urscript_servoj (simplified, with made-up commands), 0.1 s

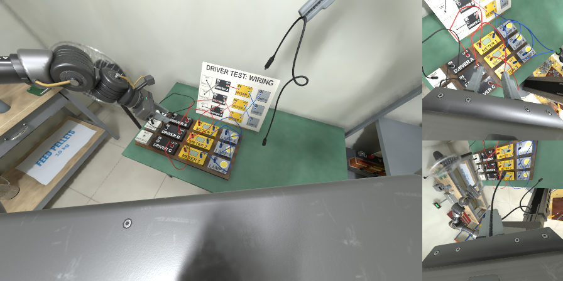R joints 133 53 -90 106 -70 53 13, 439 -220 617, 1 64 -77, -38 -71 -59, 3. L joints 102 43 -114 116 -39 4 86, 505 146 274, 12 -53 -84, -97 -22 0, 40. Torso joints 871. Base. Camera 116 -7 729, 48 -4 -87, -9 -100 0
right: servoj([2.3252, 0.9164, -1.5753, 1.8572, -1.2206, 0.9170, 0.2193])
right: rq_move(248)
left: servoj([1.7799, 0.7439, -1.9928, 2.0210, -0.6802, 0.0700, 1.5001])
left: rq_move(162)
set_torso([0.871])
set_base([0.000, 0.000, 0.0000])

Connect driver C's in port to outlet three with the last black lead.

right: servoj([2.3825, 0.7259, -1.5862, 1.8444, -1.1812, 0.7658, 0.1033])
right: rq_move(255)
left: servoj([1.7802, 0.7453, -1.9928, 2.0209, -0.6799, 0.0713, 1.4990])
